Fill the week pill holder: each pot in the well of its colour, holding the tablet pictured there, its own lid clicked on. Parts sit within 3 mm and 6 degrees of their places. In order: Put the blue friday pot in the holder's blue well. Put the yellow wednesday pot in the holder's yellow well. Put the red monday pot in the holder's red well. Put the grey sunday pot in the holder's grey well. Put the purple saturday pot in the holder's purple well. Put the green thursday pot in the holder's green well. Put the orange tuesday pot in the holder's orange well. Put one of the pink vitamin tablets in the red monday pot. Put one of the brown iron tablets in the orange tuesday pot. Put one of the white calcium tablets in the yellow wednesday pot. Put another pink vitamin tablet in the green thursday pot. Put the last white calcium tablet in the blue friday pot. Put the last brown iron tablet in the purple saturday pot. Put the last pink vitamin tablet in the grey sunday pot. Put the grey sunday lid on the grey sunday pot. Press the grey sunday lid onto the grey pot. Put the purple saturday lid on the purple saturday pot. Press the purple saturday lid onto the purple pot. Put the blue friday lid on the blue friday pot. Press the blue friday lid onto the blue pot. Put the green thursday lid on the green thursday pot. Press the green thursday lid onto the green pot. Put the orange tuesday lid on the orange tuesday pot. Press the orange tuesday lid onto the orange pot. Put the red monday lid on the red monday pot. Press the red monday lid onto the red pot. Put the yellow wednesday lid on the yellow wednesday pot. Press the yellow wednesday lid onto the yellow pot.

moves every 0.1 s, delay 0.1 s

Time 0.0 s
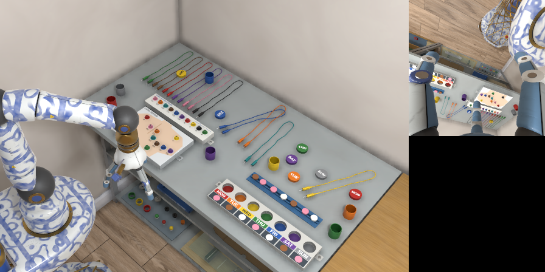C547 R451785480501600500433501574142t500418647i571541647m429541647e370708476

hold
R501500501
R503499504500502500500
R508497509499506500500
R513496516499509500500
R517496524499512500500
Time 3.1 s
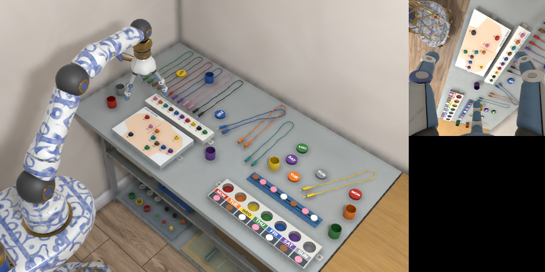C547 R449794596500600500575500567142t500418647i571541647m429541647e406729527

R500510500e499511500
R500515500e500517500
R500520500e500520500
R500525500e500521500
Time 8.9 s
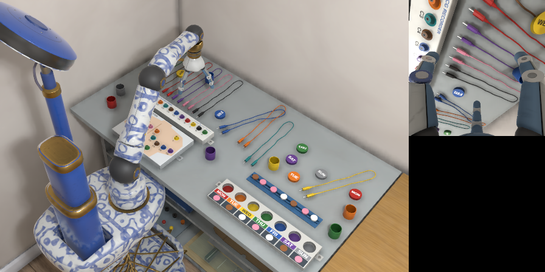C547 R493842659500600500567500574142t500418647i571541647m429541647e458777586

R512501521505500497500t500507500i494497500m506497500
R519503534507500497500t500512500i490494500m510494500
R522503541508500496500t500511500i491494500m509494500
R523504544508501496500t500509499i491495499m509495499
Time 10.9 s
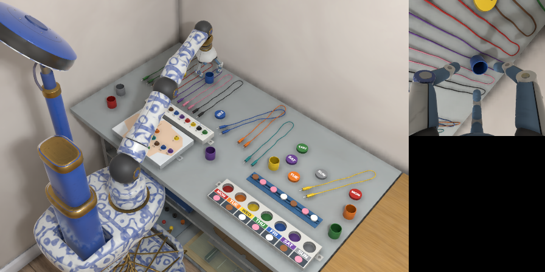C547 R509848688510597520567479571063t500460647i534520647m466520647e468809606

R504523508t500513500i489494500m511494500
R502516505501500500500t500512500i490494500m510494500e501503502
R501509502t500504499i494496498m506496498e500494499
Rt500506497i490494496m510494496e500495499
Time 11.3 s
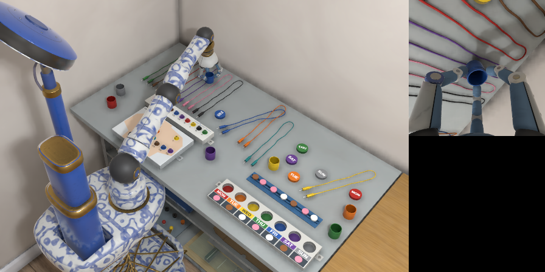C547 R511856691510597520567478571037t500474647i523514648m477514647e469813607

Rt500510495i485491492m514491492
Ri485492493m514491494
R500499500
R498488496i486493494m513492495
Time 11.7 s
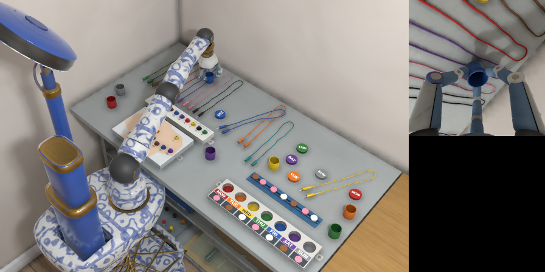C547 R511856691510597520567478571035t500475646i523513646m478513646e469813607

R497475490
R503464482
R511463477
R515474469
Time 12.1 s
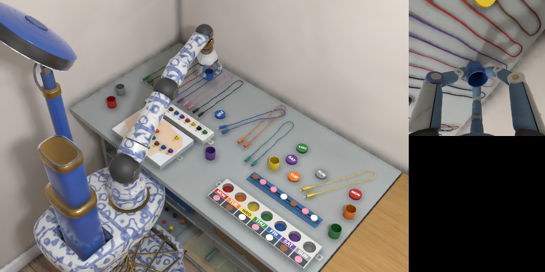C547 R511846686510597521567478571035t500475646i522513646m477513646e468802602

R514487462
R514495455499500499500
R515498449
R516500446
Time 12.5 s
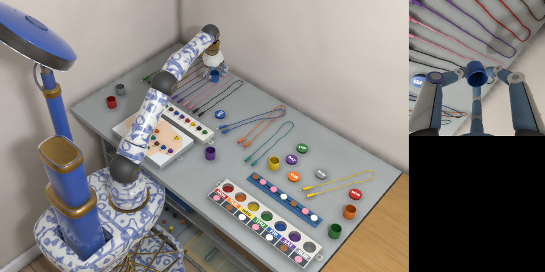C547 R518840669511597521566477571035t500475646i522513646m477513646e466782586

R516500445
R516500445499500500500
R516500445
R517500446499500499500
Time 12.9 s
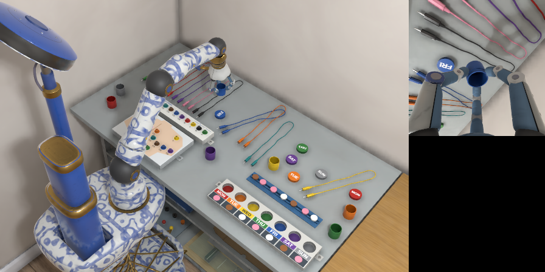C547 R524840646512597521566477571035t500475646i522513646m477513646e464770570

R517500447
R517500445
R517500446
R517499446
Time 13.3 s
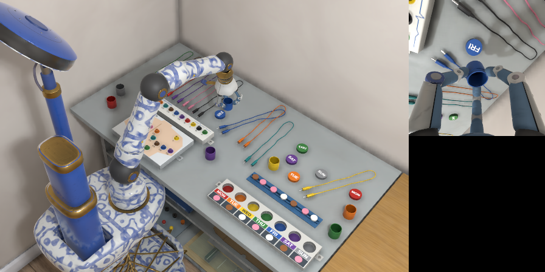C547 R531841623513597520566476571035t500475646i522513646m477513646e461764558

R517499446499500499500
R517500446
R517500445
R517500446t500509497m514493494
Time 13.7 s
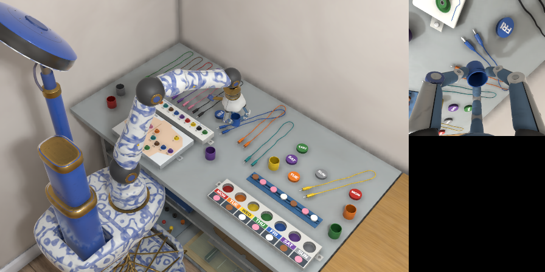C547 R538840600514597520566476571035t500475646i522513646m477513646e459762550

R517500447500500499500
R517500446
R517499446
R517500446499501499500
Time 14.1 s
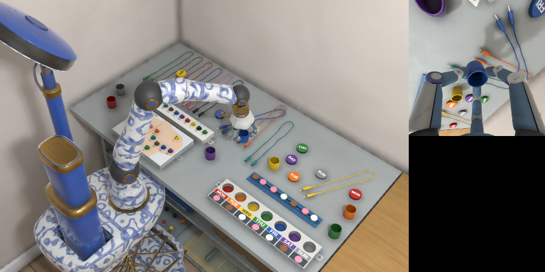C547 R545840576515597520565475572035t500474646i522513646m477513646e459761544

R518500446
R517500446
R517500446
R518499445499500499500
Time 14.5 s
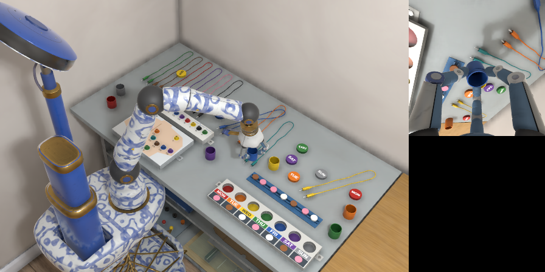C547 R552840553515597519566475571035t500474646i522513646m477513646e464762540

R518500446
R517500446500500499500
R517500446500500499500
R517500446
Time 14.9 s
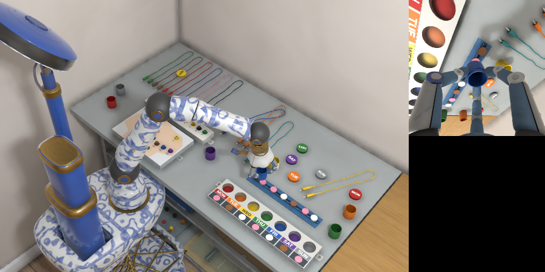C547 R559840530516597519565475572035t500474646i522513646m477513646e472766534

R517500447
R518500446
R518500446500500498500
R517504449
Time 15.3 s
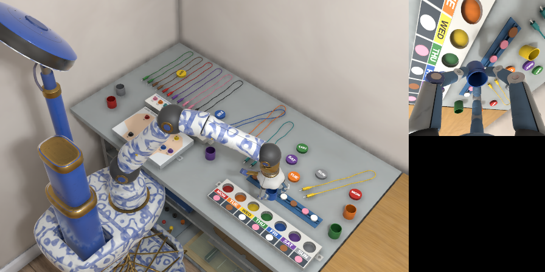C547 R566840507516597519565475572035t500474646i522513646m477513646e482773524

R514509454
R511515465499501499500
R506518479
R503514492
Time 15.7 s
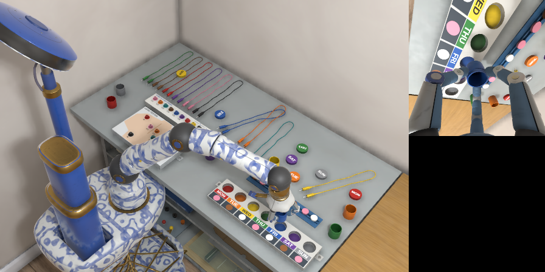C547 R571845489518597519565474572035t500474646i522513646m477513646e489781516

R501507498
R500502500
hold
hold
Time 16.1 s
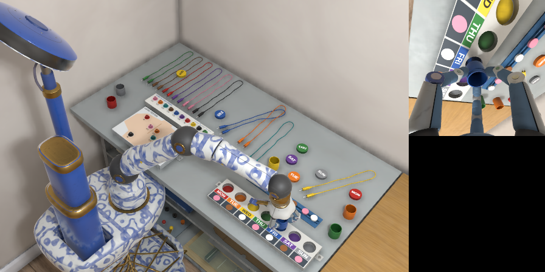C547 R571848488518597519565474571035t500474646i522513646m477513646e489781516

hold
R499503502498500498500
R499507504496500497500
R498507503
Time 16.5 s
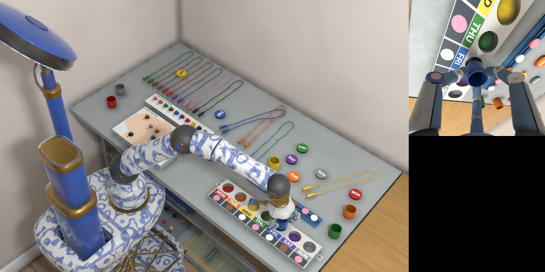C547 R571850489520597516564475572035t500474646i522513646m477513646e488780518

R499506501498500500500
R499505500499500501500
R500504501500500502500
R501505500501500504500
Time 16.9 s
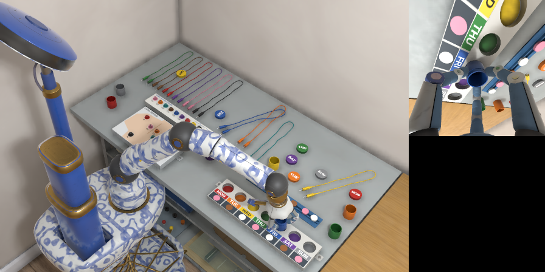C547 R571852489519597514565476573035t500474646i522513646m477513646e488780518

R503507499502500506500i487494495m514492494
R502507499501500505500
R501505500501500503500
R500502500
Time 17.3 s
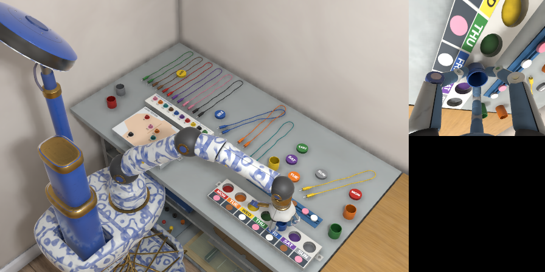C547 R572854489513598516566479572035t500474646i522513646m477513646e492784517

R501501500500500501500
R500500500
hold
Rt500507497i490495496m511494495
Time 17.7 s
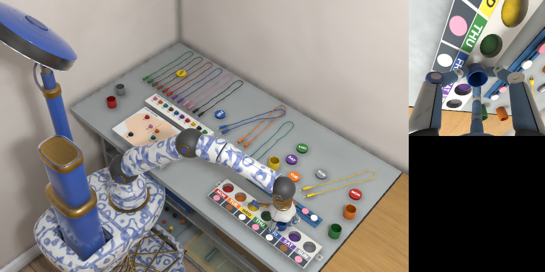C547 R572855489512598516566480572035t500474646i522513646m477513646e492785516

Rt500502499i497498499m504498499
Rt500499500i501500500m499500500
Rt500499500i501501500m499501500
Rt500498500i501501500m498501500
Rt500498500i502501500m498501500
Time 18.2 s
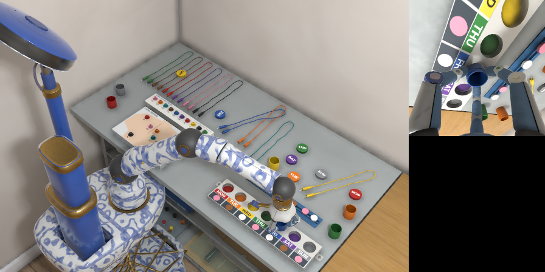C547 R572855489512598516566480572040t500472646i524514646m475514647e492785516

Rt500495500i504503500m496503500
Ri504503500
Rm497502500
Ri502501500
hold
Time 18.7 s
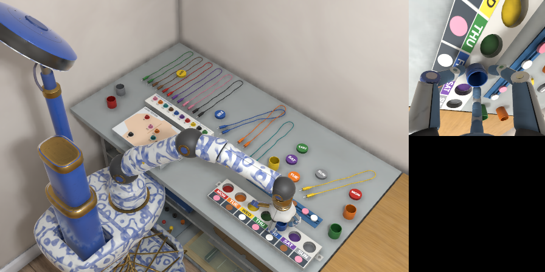C547 R572855489512598516566480572050t500467646i529517646m471517647e492785516

hold
R500489503t500494500i505503500m495503500
R500478508t500488500i510505500m490505500
R500476525499500501500t500486500i512506500m488507500
R500483542498500502500i509505500
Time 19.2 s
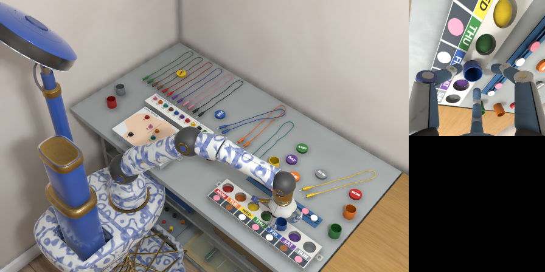C547 R572848494512598516566480572069t500456646i537521647m463521647e491783519

R500491552497500502500
R499496554497500502500
R500499555497500503500
R500500555496500503500
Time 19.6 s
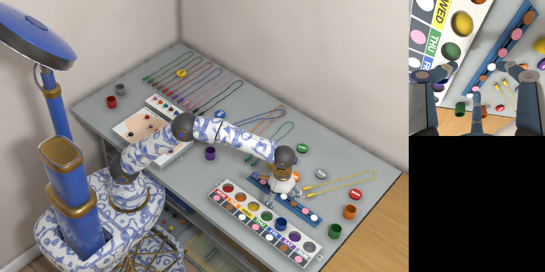C547 R572846516509599511567486573080t500452646i541524647m459524647e489778531

R500500555496500503500
R499499555497500503500
R500500554497500503500
R500500554497499502500
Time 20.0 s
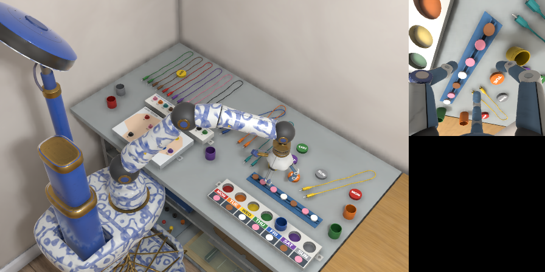C547 R572846536505600507568492573080t500452646i541524647m458524647e488777539

R500500551497499502500
R500500545497500502500
R500501535497500502500
R500502524498500502500
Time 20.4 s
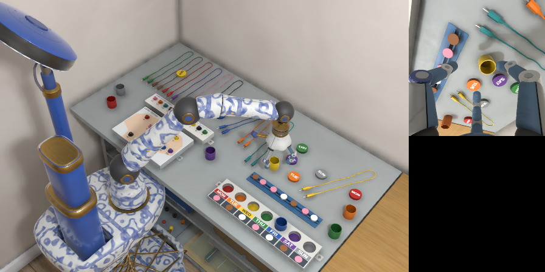C547 R572846558501600501567498574080t500452646i541524647m458524647e490781551

R500502511
hold
R500499500500500500500
hold
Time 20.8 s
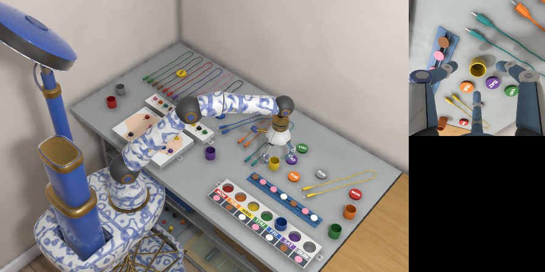C547 R572846561500600500567500574080t500452646i541524647m458524647e491782552

R500500500
hold
hold
hold
R501511500t500506500i495497500m505497500
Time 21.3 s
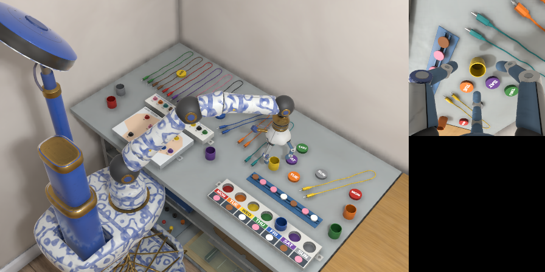C547 R572846561500600500567500574080t500452646i541524647m458524647e491783552

R503522500t500511500i490494500m510494500
R503525501t500512500i490494500m510494500
R501521500t500512500i490494500m511494500
R500512500t500511500i489494500m511494500
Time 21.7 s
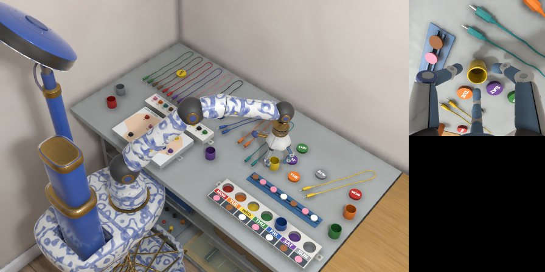C547 R573856561500600500567500574056t500465646i531518647m469518647e493784553

Rt500511500i489494500m511493500
R500500500t500502500i498499499m502499499
Rt500504499i494497498m506496498
R500498500t500508497i490494496m511494495
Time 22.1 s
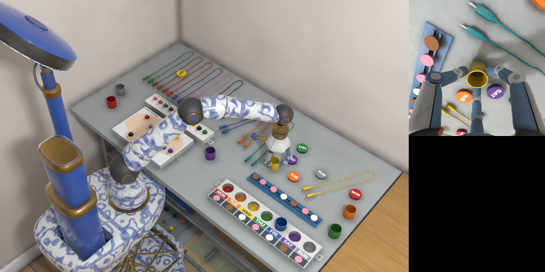C547 R573857561500600500567500574040t500472646i524514646m476514647e493784553

R500489500t500511496i486492494m515492494
R499478498
R496468490m513492495
R491464480500500499500i488493495
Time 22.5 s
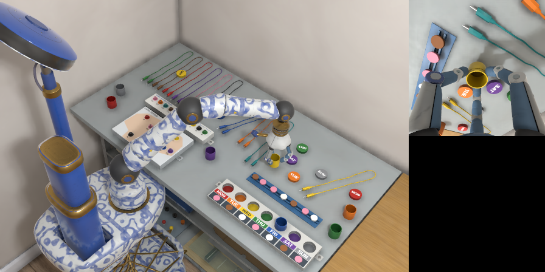C547 R573849560500600500567500574036t500474646i523513646m477513646e491782552

R485473468
R481485460499500499500
R479494456499500499500
R478498455500500498500
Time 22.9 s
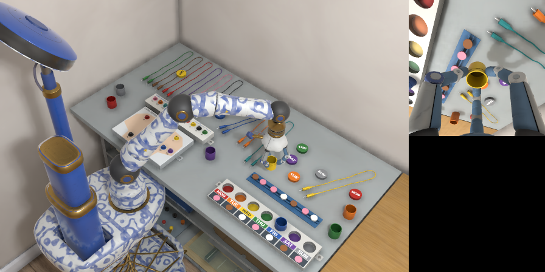C547 R565841544503600499567499574036t500474646i523513646m477513646e482773545

R478500454
R478500454499500499500
R478500454499500498500
R479502456
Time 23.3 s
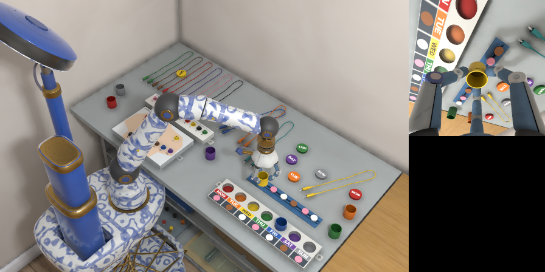C547 R556841525506600499567497574036t500474646i523513646m477513646e473767539

R481507460499501499500
R485512467499500499500
R490515479499500499500
R495516490499500499500
